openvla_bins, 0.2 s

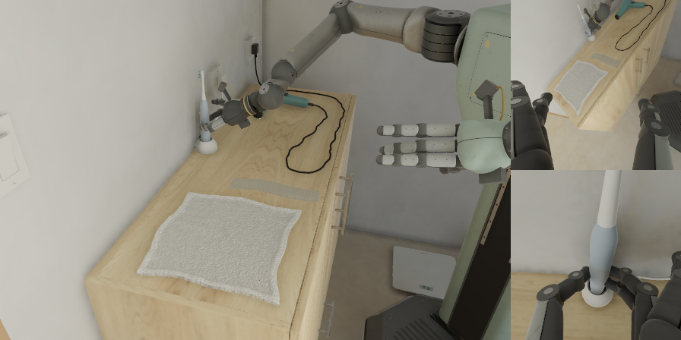R -154 -141 1285, -85 29 44, 21 -58 79, 20, tips 0 -15 143, 23 103 128, 0 23 144, -23 19 144. L 272 -17 682, -53 14 84, 84 19 50, 126, tips 0 76 145, 23 -101 131, 0 -74 147, -23 -101 131. Camera 655, 0 -85 -53

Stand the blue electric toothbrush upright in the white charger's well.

128 128 128 128 128 128 10 128 118 135 128 128 128 128 136 132 128 143 135 128 128 128 128 128 128 255 128 128 128 128 127 127 128 128 128 128 127 127
